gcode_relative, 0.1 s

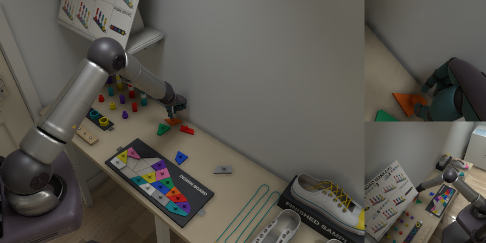R 605 337 51, 0 0 -100, 76 65 0, 10, tips 15 29 124, 15 65 126, 6 44 74, -10 40 66, -22 39 59. Camera 208 -582 955, 31 65 -69, 90 -43 1

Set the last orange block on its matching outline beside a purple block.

G91 G1 X0.0 Y0.0 Z0.0 A0.0 B0.0 C0.0 S10.0
